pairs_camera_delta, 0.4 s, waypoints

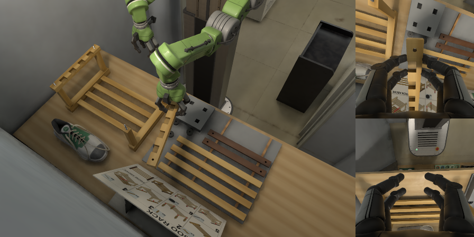R -147 -320 1198, 4 49 87, 83 47 -31, 42, tips 18 -29 147, 18 29 147, -18 29 147, -18 -28 147. L -16 -39 925, 6 49 87, 94 25 -21, 26, tips 18 20 146, 18 -21 146, -18 -21 146, -18 21 145. Base. Camera 1024, -4 -49 -87

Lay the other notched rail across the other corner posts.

R: position x=+0 y=-1 z=+0 grip=-1 index index_x=+0 index_y=+1 index_z=+0 middle middle_x=+0 middle_y=+0 middle_z=+0 ring ring_x=+0 ring_y=+0 ring_z=+0 | L: position x=-38 y=-88 z=+56 rotation rx=+0.7 ry=+6.6 rz=+12.6 grip=-15 thumb thumb_x=+0 thumb_y=-18 thumb_z=-7 index index_x=+0 index_y=+26 index_z=-11 middle middle_x=+0 middle_y=+26 middle_z=-11 ring ring_x=+0 ring_y=-25 ring_z=-11 | base forward=+0 left=+0 turn_left=+0.0
